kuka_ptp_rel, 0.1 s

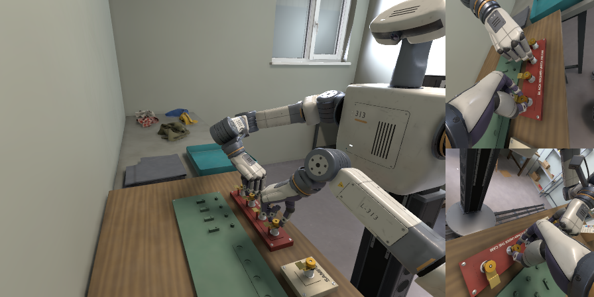R joints 66 46 -67 105 109 -85 -68, 429 -132 64, 0 0 -100, -55 83 0, 7, tips 15 31 124, 15 61 126, 6 44 74, -10 40 66, -21 39 59. L joints 56 33 -62 125 55 -77 23, 430 8 64, 0 0 -100, -55 83 0, 6, tips 16 -32 124, 15 -62 126, 6 -44 74, -10 -40 65, -22 -40 59. Torso joints 658. Base. Camera 740 439 457, -32 -88 -35, -94 34 0

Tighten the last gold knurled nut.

R: PTP_REL {A1 -0.22, A2 3.09, A3 -0.83, A4 4.01, A5 -4.48, A6 6.55, A7 11.61}
R: GRIP(0.0)
L: PTP_REL {A1 0.73, A2 -0.78, A3 0.51, A4 -4.12, A5 8.61, A6 -0.28, A7 -14.38}
L: GRIP(0.0)
